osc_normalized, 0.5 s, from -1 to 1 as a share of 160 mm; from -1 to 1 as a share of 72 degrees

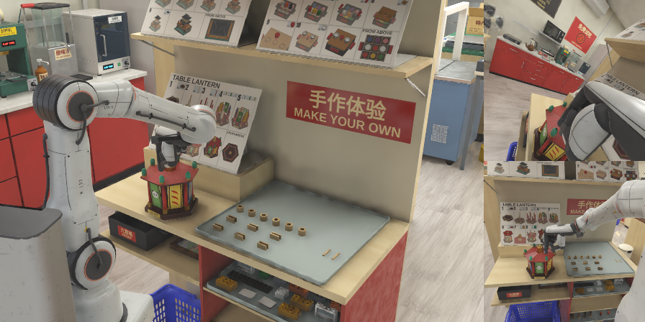R 550 -4 187, 18 29 -94, 74 59 32, 0, tips 30 62 114, 24 68 177, 9 62 106, -14 57 94, -31 55 85. Base. Camera -814 -572 831, 90 21 -39, 22 -97 0

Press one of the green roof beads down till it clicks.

[-0.004, -0.002, -0.098, 0.000, 0.000, 0.000, 1.00, 0.000, 0.000, 0.000, 0.000, 0.000, 0.000, 0.000, 0.000, 0.000, 0.000, 0.000, 0.000, 0.000, 0.000, 0.000, 0.000, 0.000, 0.000]
